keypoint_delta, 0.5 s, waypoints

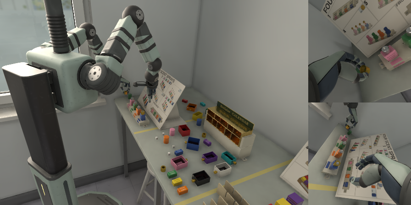R -13 520 1057, 0 100 0, 5 0 100, 33, tips 12 17 104, 20 62 105, 5 62 105, -8 34 55. L -192 610 1351, 1 100 0, -82 1 -58, 18, tips 13 -23 104, 20 -53 106, 5 -53 105, -8 -34 51. Base. Camera 708, 1 46 89, 100 -2 0

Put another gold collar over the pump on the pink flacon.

R601494432475500514527500486t500500500i500500500m500500500r500500500 L551477437509500512488500487t502491498i499507498m500504499r500498496 B500500500
